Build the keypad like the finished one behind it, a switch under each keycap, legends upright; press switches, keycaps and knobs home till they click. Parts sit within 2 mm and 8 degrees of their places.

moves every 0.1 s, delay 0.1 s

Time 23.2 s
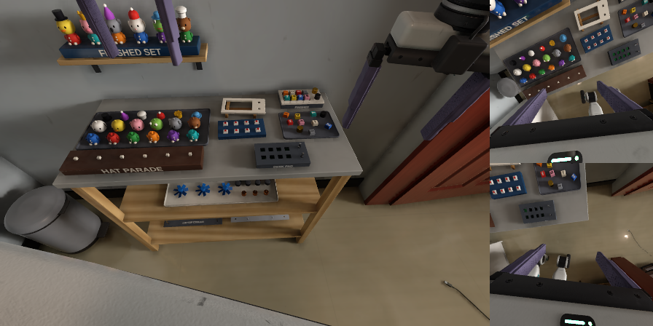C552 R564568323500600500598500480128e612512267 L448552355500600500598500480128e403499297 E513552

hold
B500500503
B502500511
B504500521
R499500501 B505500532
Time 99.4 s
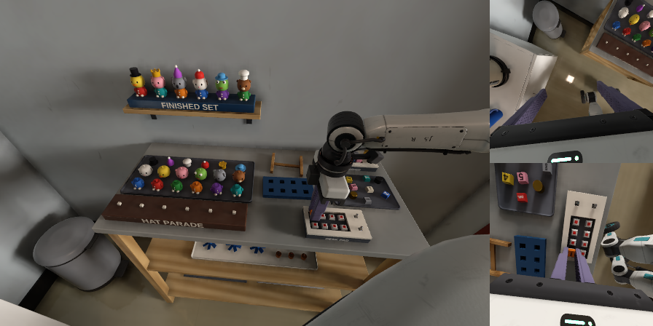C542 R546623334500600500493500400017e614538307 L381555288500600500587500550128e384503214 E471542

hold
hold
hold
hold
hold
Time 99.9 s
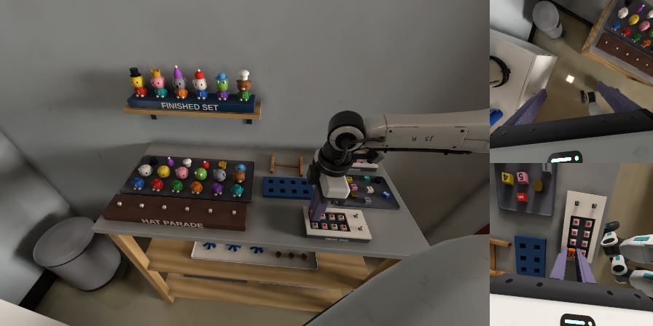C542 R546623334500600500493500400020e614538307 L381555288500600500587500550128e384503214 E471542

hold
R500492500
R501485501500499500503
R507487504500493500500
R515493507500486500500
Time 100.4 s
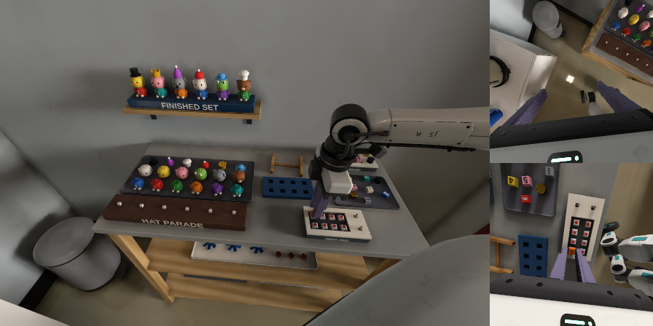C542 R547618335500600500495500400020e615538306 L381555288500600500587500550128e384503214 E471542

R529496515500473500500
R541497522500462500500
R546498524500457500500
R547500524500456499500
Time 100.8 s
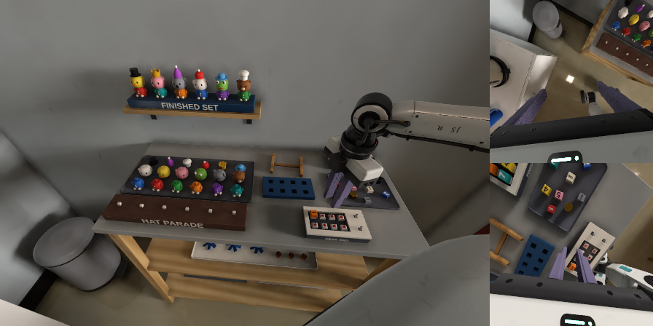C542 R558617341499600500532500405023e620539299 L381555288500600500587500550128e384503214 E471542

R547500524501455499500
R548500524501454499500
R548502525500454499500
R547506525500455499500
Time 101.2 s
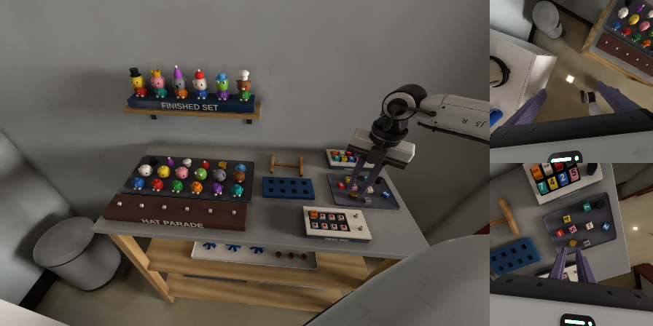C542 R582616353500600500589500454023e624540292 L381555288500600500587500550128e384503214 E471542

R539511521501462500500
R527515514501474499500
R514515508500485499500
R504510503
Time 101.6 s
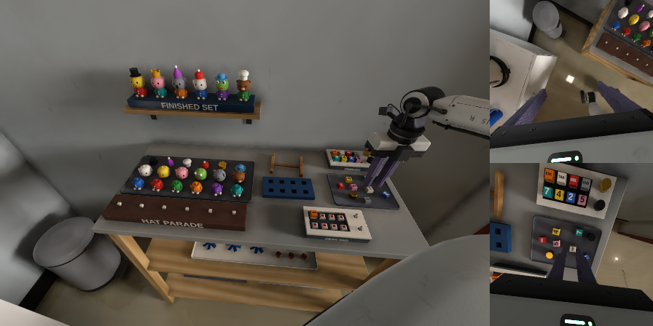C542 R597622361500600500600500501023e624540292 L381555288500600500587500550128e384503214 E471542

R501505500
R500502500
hold
hold
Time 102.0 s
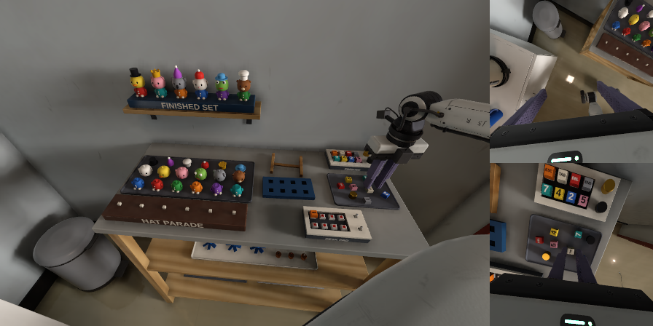C542 R598624362500600500600500504023e623540293 L381555288500600500587500550128e384503214 E471542

hold
R499501499501501500500
R499503498501502500500
R500507498
R500509499
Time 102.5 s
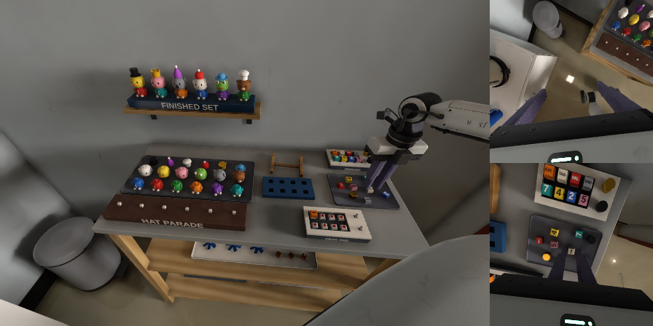C542 R597624362500600501600500503023e624540293 L381555288500600500587500550128e384503214 E471542

R500508500
R500505500
hold
R500501500
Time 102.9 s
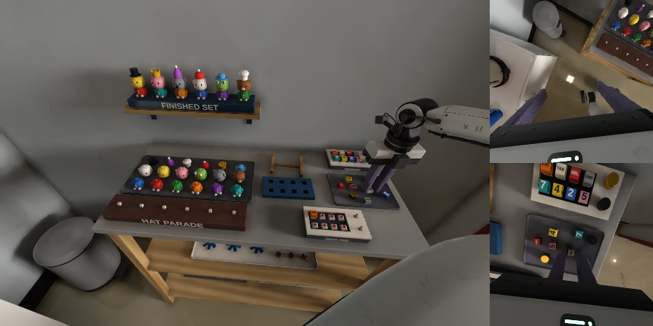C542 R597628361500600500600500502023e623540293 L381555288500600500587500550128e384503214 E471542

R500500500500500500477
R500500500
hold
hold
hold
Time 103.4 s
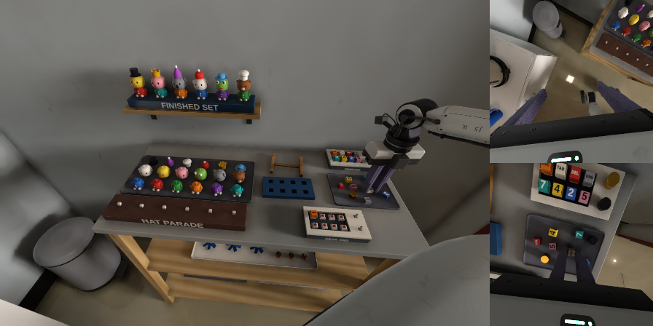C542 R597628361500600500600500502020e623540293 L381555288500600500587500550128e384503214 E471542

hold
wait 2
R500492500
R499483500500501500500
R494480496500506500500
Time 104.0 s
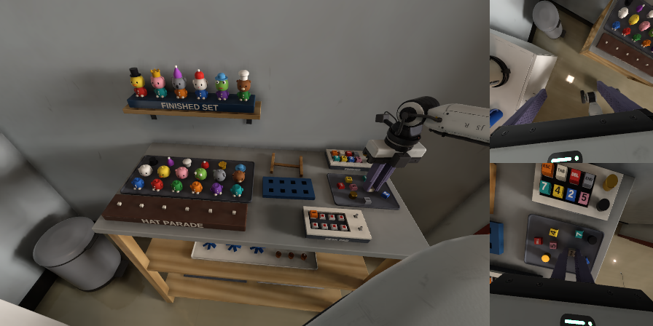C542 R597625361500600501600500502017e623540293 L381555288500600500587500550128e384503214 E471542

R487480492499514500500
R474484485499527500500
R463490479500538500500
R458495475500544500500
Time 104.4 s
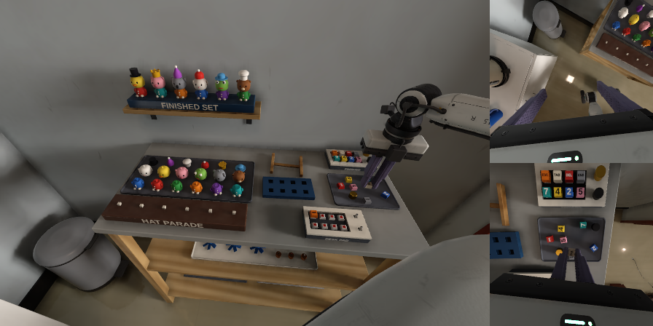C542 R588617356500600501596500471017e624540291 L381555288500600500587500550128e384503214 E471542

R456499474499547501500
R456500474499547501500
R456500474500546501500
R457501475500545501500
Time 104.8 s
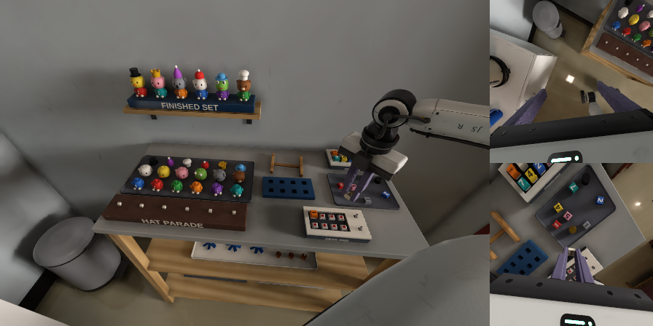C542 R569617344501600500554500416017e624539293 L381555288500600500587500550128e384503214 E471542

R459502476500544501500
R467503481500535501500
R479503487499523501500
R489504493499512501500
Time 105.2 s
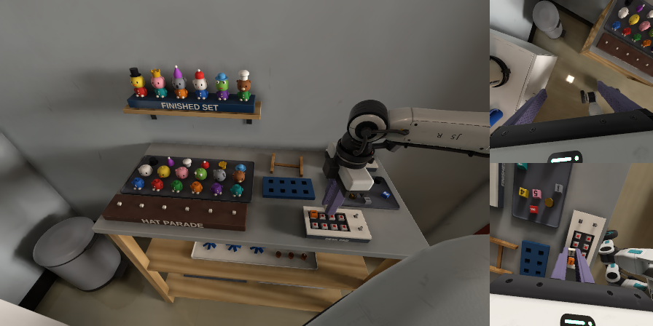C542 R554618335501600501500501400017e620539299 L381555288500600500587500550128e384503214 E471542

R496505498
R500504500500501500500
hold
hold
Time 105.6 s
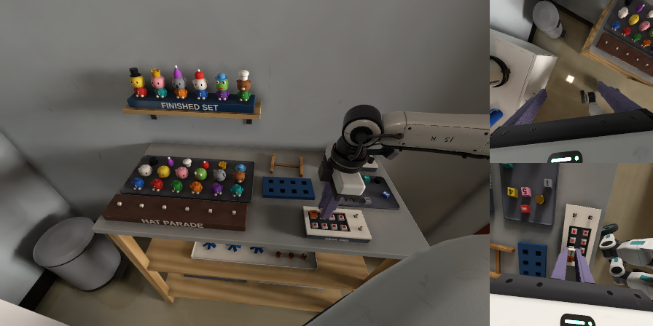C542 R552619333500600500493500400017e618540301 L381555288500600500587500550128e384503214 E471542

R500503501
R500506501
R500506500
R500506500
R500508500
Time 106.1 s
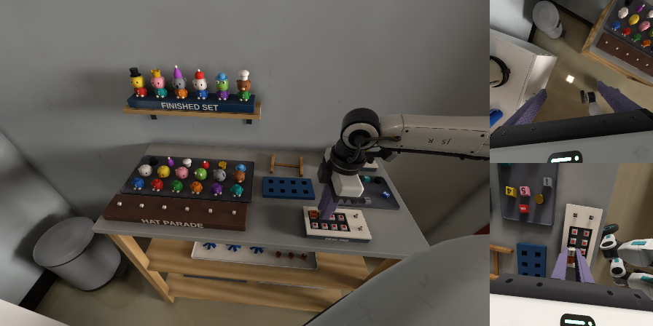C542 R552621334500600500493500400017e618540301 L381555288500600500587500550128e384503214 E471542

R499509500
R500513500
R500516500
R500517500
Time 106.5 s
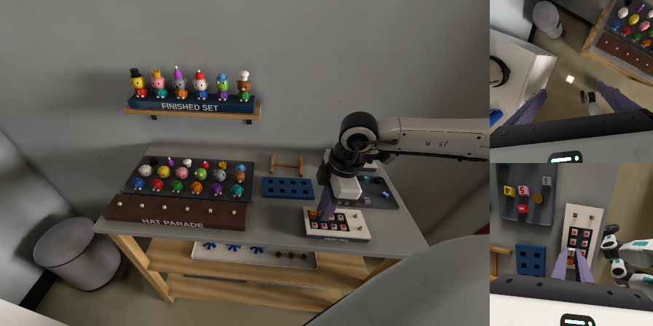C542 R552623334501600501493501400017e618540302 L381555288500600500587500550128e384503215 E471542

R500515500
hold
hold
R500507500
R500501500499500501510
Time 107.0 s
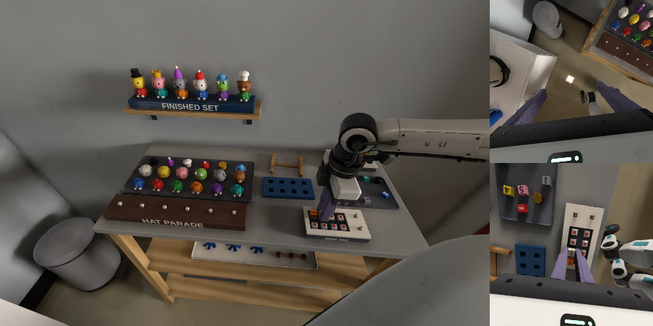C542 R552623334501600501493501400017e618540303 L381555288500600500587500550128e384503215 E471542

R500500500500500500503
hold
hold
hold
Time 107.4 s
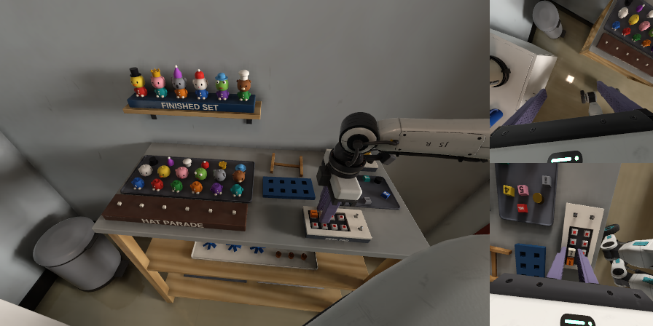C542 R552623334501600501493501400020e618540302 L381555288500600500587500550128e384503214 E471542

hold
hold
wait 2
R500491500
R500484501500499500503
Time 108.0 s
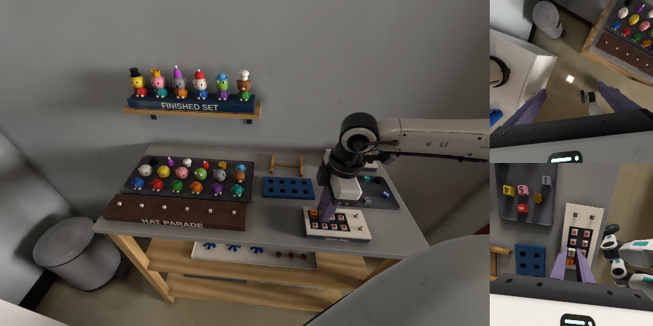C542 R552622333501600500493500400020e618540302 L381555288500600500587500550128e384503214 E471542

R503487504500494500500
R507492509500486500500
R513495518500472500500
R519497525499460500500
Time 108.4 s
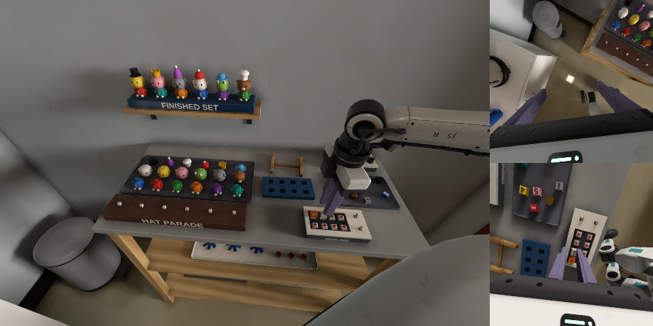C542 R554617337500600501510501400023e619540300 L381555288500600500587500550128e384503214 E471542

R524499529499453500500
R525500531500449500500
R525500531501448500500
R525501531501449500500
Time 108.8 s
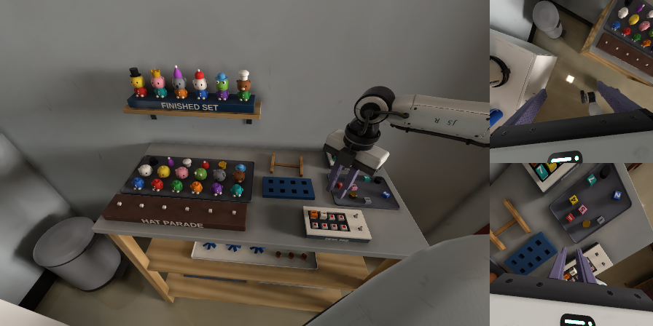C542 R564616350500600500573500432023e619539300 L381555288500600500587500550128e384503214 E471542

R524504530500451499500
R521507528500455499500
R515513520501467500500
R510516512501479500500
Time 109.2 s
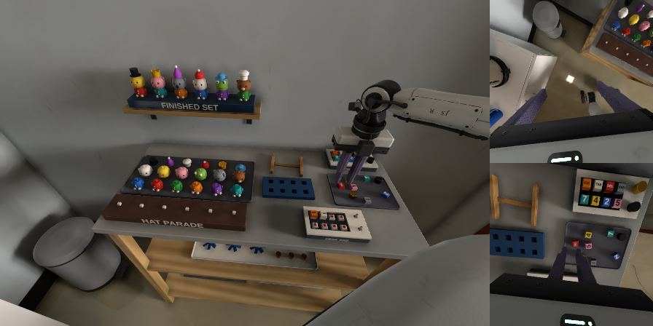C542 R574619363500600499600500495023e617540302 L381555288500600500587500550128e384503214 E471542

R505513505501490499500
R501508502
hold
hold
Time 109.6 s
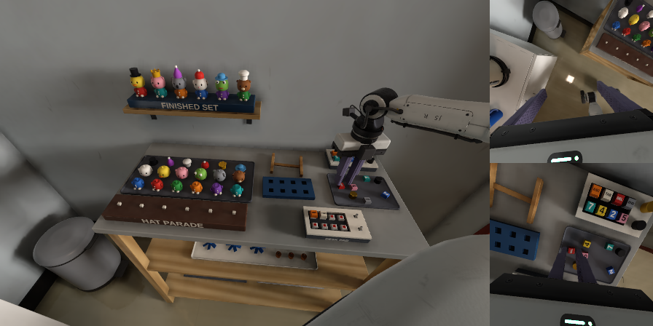C542 R576624365500600500600500508023e616541304 L381555288500600500587500550128e384503214 E471542

hold
R500506499500499500500
R500512499
R500511500
R500505500
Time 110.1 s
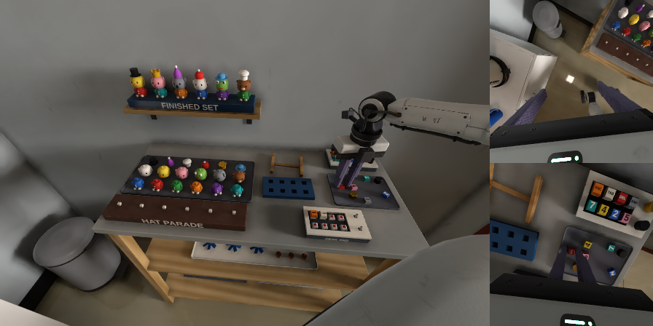C542 R576626365500600500600500509023e616541304 L381555288500600500587500550128e384503214 E471542

R500502500
hold
hold
R500500500500500500477
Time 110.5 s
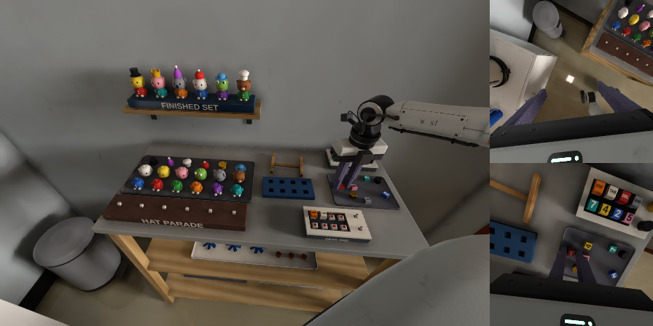C542 R576628365500600500600500509023e616541304 L381555288500600500587500550128e384503214 E471542

hold
hold
hold
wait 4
R500492500
